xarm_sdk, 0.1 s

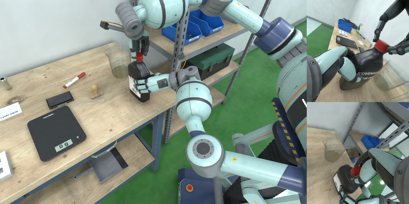R 623 -253 226, 0 -1 -100, -14 -99 1, 35, tips 17 22 124, 22 71 125, 4 73 126, -12 65 122. L 598 -238 115, 62 -62 -49, -70 -71 0, 50, tips 15 -19 124, 21 -84 125, 4 -84 125, -12 -82 121. Camera 492 379 642, 6 -68 -73, -99 -12 3
right.set_servo_cartesian([622.9, -252.8, 225.7, 179.3, 0.0, -7.9])
right.set_gripper_position(312)
right.move_thumb(16.7, 21.8, 124.3)
right.move_index(22.5, 71.3, 125.2)
right.move_middle(4.0, 72.9, 125.6)
right.move_ring(-12.4, 65.1, 121.6)
left.set_servo_cartesian([597.5, -237.5, 115.1, 179.5, -60.9, -44.3])
left.set_gripper_position(442)
left.move_thumb(15.0, -18.8, 124.4)
left.move_index(21.2, -83.7, 125.4)
left.move_middle(3.8, -83.8, 125.3)
left.move_ring(-12.4, -82.1, 121.4)

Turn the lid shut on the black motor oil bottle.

right.set_servo_cartesian([621.5, -252.2, 225.0, 179.7, 0.2, 12.6])
right.set_gripper_position(412)
right.move_thumb(14.7, 13.8, 124.3)
right.move_index(21.5, 79.3, 125.2)
right.move_middle(4.0, 79.9, 125.6)
right.move_ring(-12.4, 75.0, 121.6)
left.set_servo_cartesian([597.4, -237.7, 115.1, 179.4, -61.0, -44.2])
left.set_gripper_position(313)
left.move_thumb(19.3, -63.0, 107.1)
left.move_index(20.6, -56.4, 120.4)
left.move_middle(4.0, -68.4, 122.2)
left.move_ring(-11.7, -75.0, 120.6)
